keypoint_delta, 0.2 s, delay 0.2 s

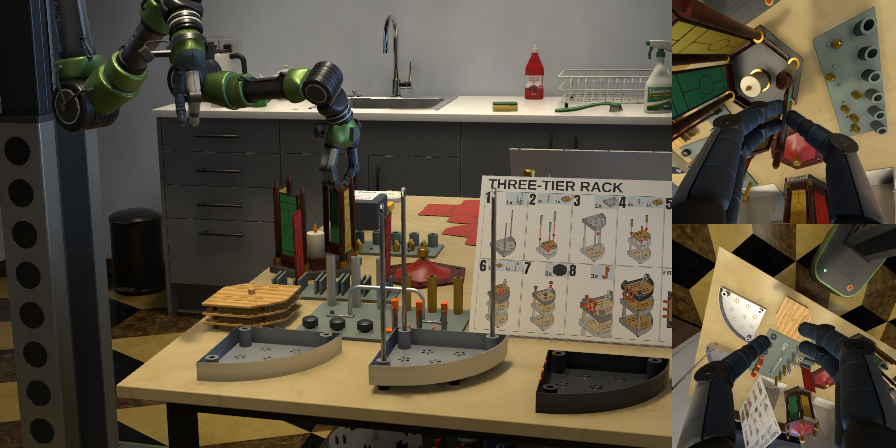R -262 240 1899, 0 100 0, -30 -1 95, 31, tips 0 -24 145, 12 24 147, -12 24 147. L -3 460 2380, -9 99 -9, 72 13 68, 0, tips 0 9 144, 12 -7 146, -12 -7 146. Base. Camera 639, -1 22 97, 100 2 0

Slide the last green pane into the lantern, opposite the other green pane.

R558564573491500543498499477t500515496i500486497m500486497 L500501501508501507492498491t500508500i500493500m500492500 B500500500
